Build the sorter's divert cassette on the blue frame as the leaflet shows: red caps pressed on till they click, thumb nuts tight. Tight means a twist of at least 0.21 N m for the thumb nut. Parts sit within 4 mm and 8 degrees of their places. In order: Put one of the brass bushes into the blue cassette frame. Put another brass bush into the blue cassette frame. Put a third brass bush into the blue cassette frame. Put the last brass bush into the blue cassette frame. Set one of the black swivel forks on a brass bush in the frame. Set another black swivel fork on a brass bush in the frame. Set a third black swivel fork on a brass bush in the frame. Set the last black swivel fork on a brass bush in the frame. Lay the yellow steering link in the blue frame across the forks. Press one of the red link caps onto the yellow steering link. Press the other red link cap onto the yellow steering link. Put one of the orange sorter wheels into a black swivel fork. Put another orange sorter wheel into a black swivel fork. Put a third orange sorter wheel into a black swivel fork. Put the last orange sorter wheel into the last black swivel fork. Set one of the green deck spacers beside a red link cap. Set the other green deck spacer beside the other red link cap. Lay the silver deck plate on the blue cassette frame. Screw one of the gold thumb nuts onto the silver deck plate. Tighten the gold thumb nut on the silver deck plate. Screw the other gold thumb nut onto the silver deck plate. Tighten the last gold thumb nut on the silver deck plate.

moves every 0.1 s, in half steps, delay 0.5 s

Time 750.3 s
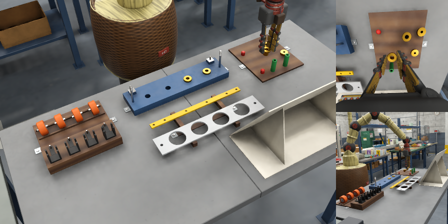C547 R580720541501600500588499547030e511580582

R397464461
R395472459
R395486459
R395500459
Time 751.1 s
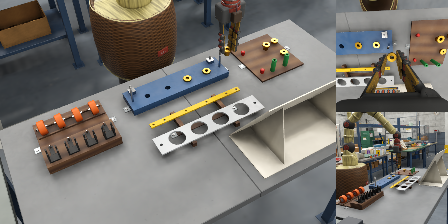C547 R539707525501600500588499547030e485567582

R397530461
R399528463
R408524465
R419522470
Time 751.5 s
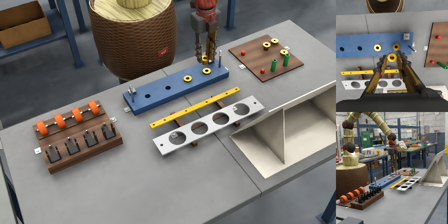C547 R521711518501600500588499547030e479567580

R436522477
R455526485
R472526492
R487520496
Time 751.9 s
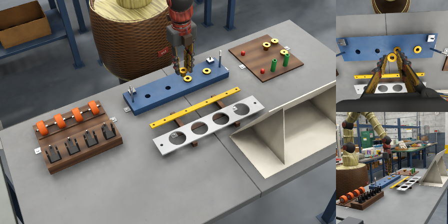C547 R501717510501600500588499547030e472569574

R496510499
R500502502
hold
hold
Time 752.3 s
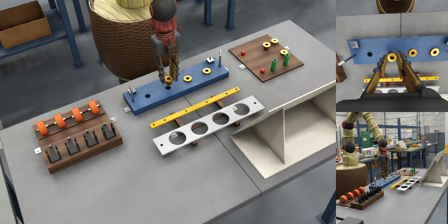C547 R488723505500600500588500547030e468572568

hold
hold
hold
R501498504
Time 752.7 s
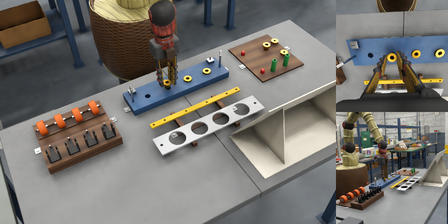C547 R488725505500600499588501547030e468573567

hold
hold
R500496502
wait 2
R500500502
R500504502
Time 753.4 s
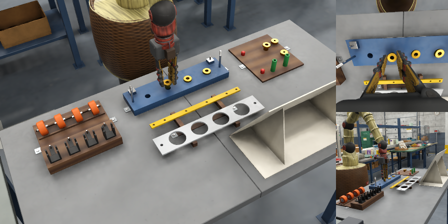C547 R488725505500600500588501547030e468573567

R500508502
R500506502
hold
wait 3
R500506502
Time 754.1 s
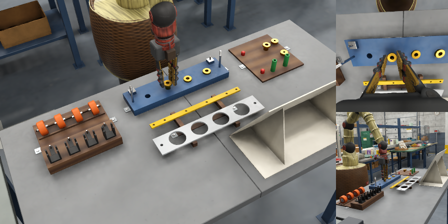C547 R488727505500600500588501547030e469574566

R500514502
R498518502
R498512502
R498506502
hold
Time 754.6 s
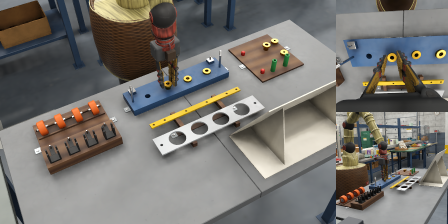C547 R488727505500600499588501547030e469574565

hold
R500500502500500500511
hold
hold
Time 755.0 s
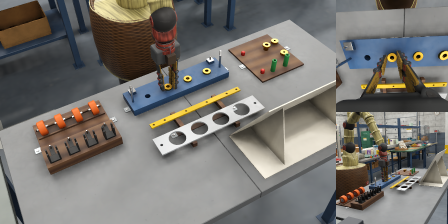C547 R488730505500600500588501547030e470576563

hold
hold
hold
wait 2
R499492504
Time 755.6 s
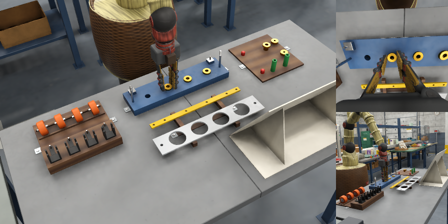C547 R488731505500600500588501547033e470576563

R501482504
R505462505
R516440510
R534430523
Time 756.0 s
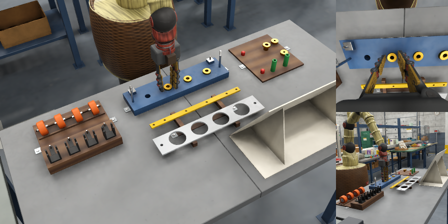C547 R488731505500600500588501547041e470576563

R558434536
R580448547
R593462555
R597470556
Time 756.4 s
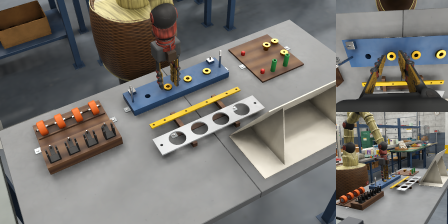C547 R490724506500600499588501547041e469572568

R598470558
R598470558
R598474558
R600482558
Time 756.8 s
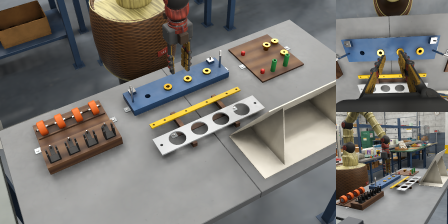C547 R504713514499600499588501547041e472567578

R602488557
R602496557
R600504558
R598514558
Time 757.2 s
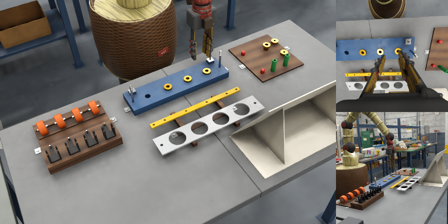C547 R524708526499600499588502547041e478565585

R597524556
R595530554
R595534554
R595534554
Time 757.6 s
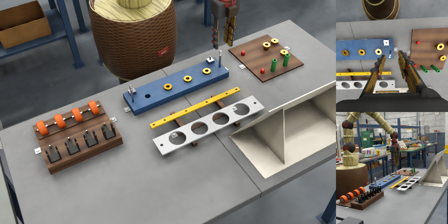C547 R545707537499600499588502547041e487567588

R593534555
R584530550
R573526544
R558524534
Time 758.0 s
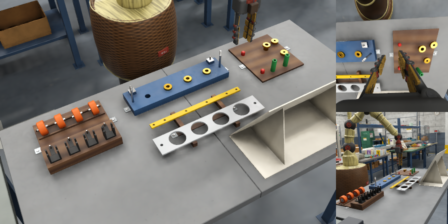C547 R565713549499600499588501547041e500572589

R542528524
R524528515
R509522507
R500512502
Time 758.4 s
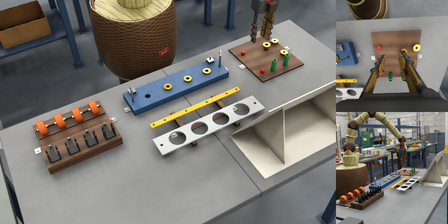C547 R583720559499600499588501547041e512579590

hold
hold
hold
hold
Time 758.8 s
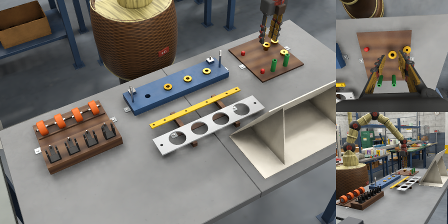C547 R589726562499600500588501547041e518583591

hold
R496496499
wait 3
R496506501
R496516501
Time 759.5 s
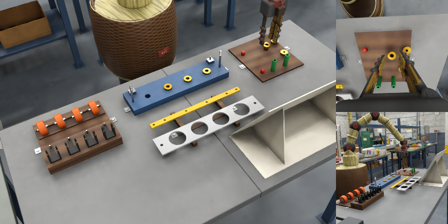C547 R589726562500600500588500547041e518584590

R496522501
R498516498
R498506498
R498500500
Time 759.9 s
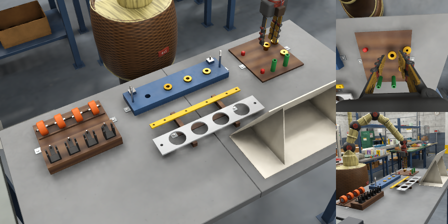C547 R589727562500600500588500547041e518584590

hold
hold
hold
R498496500500500500482
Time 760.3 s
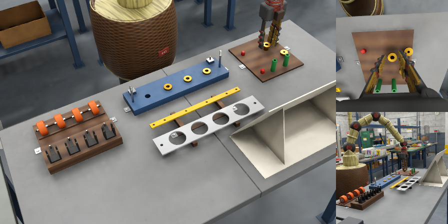C547 R589731562500600500588500547041e520586589

hold
hold
hold
hold
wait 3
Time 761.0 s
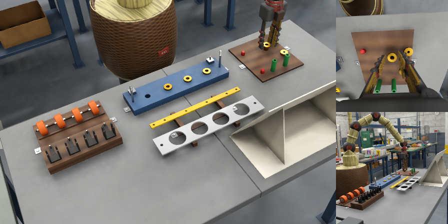C547 R589731562500600500588500547041e520586590

R496490499
R496480499500500498490
R487466494
R472454486500500500500
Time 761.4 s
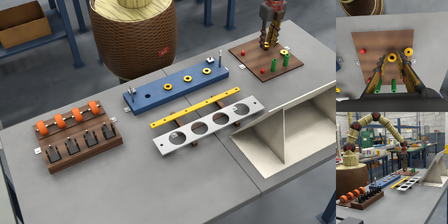C547 R589731562500600500588500547030e520586590

R450448475
R432450464
R416454456
R410454451
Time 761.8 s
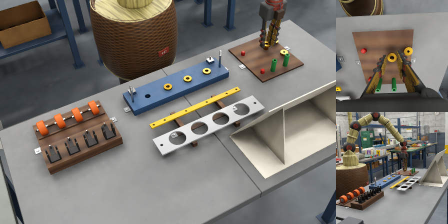C547 R589728562501600500588500547030e518584590

R405454450
R403452450
R403452450
R405452448
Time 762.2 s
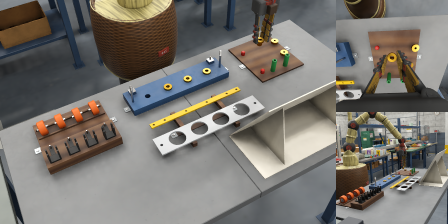C547 R576719555501600500588499547030e507576589

R405458448
R401466446
R399478445
R398494443
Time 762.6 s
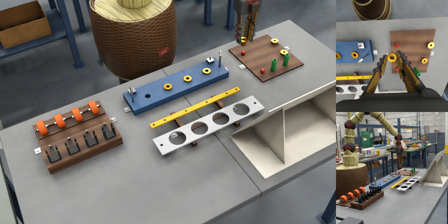C547 R560711546501600500588499547030e496571589

R399508445
R399518445
R399520445
R397522445
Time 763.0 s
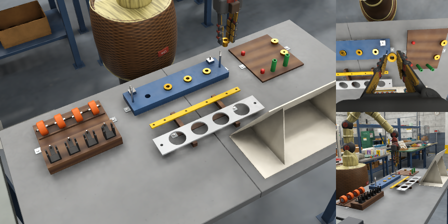C547 R541704535501600500588499547030e483565589

R399522445
R399522445
R399522445
R399522445
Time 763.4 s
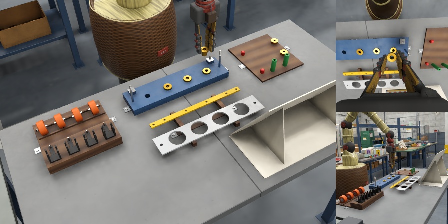C547 R518706522501600500588499547030e474565585

R401524446
R403522448
R412522453
R423520457
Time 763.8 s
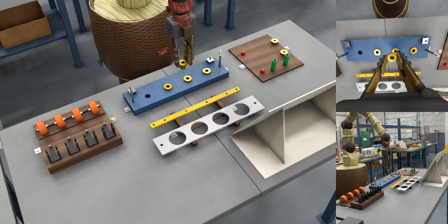C547 R498711511501600500588499547030e469566578

R441524469
R461532480
R481534493
R493526497
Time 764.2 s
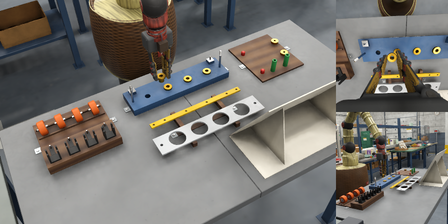C547 R479716500501600500588499547030e463570570

R498512500
hold
hold
R500496502
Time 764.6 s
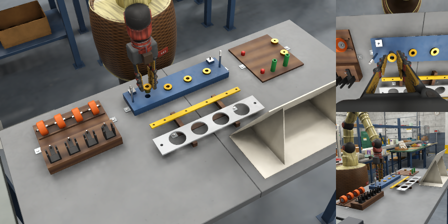C547 R470722495500600500588500547030e460573564

hold
hold
hold
R503496504
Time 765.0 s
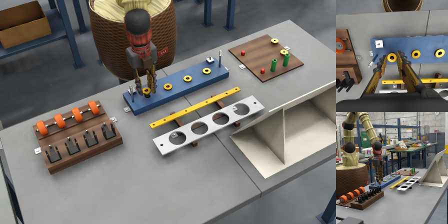C547 R469725495500600500588501547030e460575562

R503496506
hold
hold
hold
R500500502
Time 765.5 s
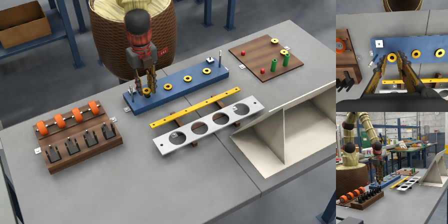C547 R469725495500600500588501547030e460575562

R500504502
R501506504
R501506504
hold
hold
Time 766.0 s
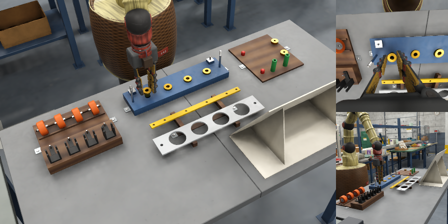C547 R470725495500600500588501547030e460575562

hold
R500506502
R500514502
R501516504
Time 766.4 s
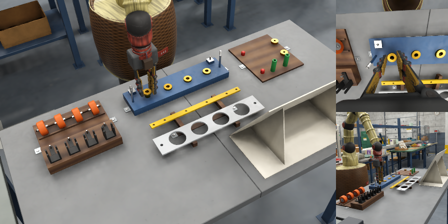C547 R470727495500600500588501547030e460575561

R501512504
hold
hold
R500498502
hold
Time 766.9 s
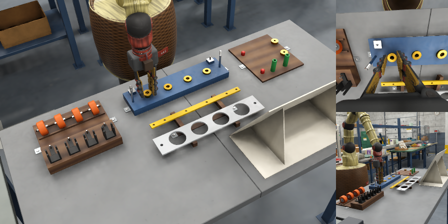C547 R470729495500600500588501547030e461577559

hold
R500498502500500500511
hold
hold
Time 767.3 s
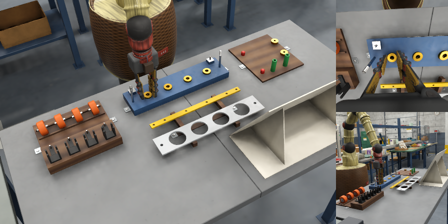C547 R470731495500600500588501547030e461577558

hold
hold
hold
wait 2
R499492504
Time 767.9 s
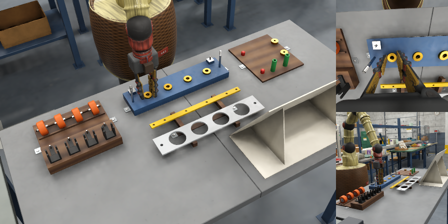C547 R470731495500600500588500547036e461578558

R499482504
R500462502
R500438502
R498418500
R495408493
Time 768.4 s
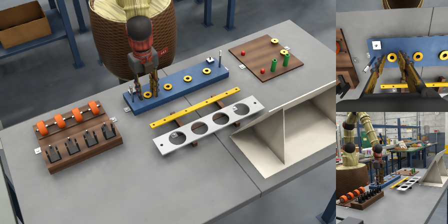C547 R470730495500600500588500547041e461577558

R484416474
R468440450
R455468428
R444492413
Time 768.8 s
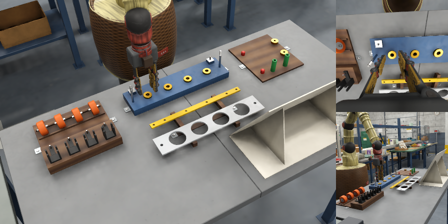C547 R470720495500600499588501547041e460572565

R440504408
R440508408
R440506410
R442506412
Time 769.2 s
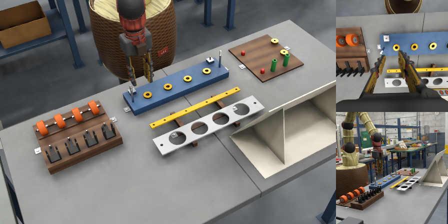C547 R465707488500600499588501547041e458569568

R447506419
R455506430
R463508445
R474516461
